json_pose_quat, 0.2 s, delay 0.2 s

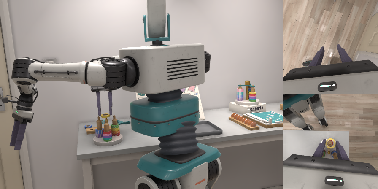R 404 70 167, -28 20 -94, 58 81 0, 43. L 526 479 79, -1 34 -94, 100 2 0, 57. Base. Camera -773 776 509, 76 -62 -19, -63 -77 -5
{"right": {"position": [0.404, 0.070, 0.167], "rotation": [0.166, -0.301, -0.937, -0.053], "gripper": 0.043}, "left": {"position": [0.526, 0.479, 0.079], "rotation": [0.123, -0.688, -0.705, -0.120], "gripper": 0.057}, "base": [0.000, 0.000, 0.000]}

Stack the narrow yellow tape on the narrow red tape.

{"right": {"position": [0.405, 0.069, 0.160], "rotation": [0.165, -0.301, -0.938, -0.053], "gripper": 0.030}}
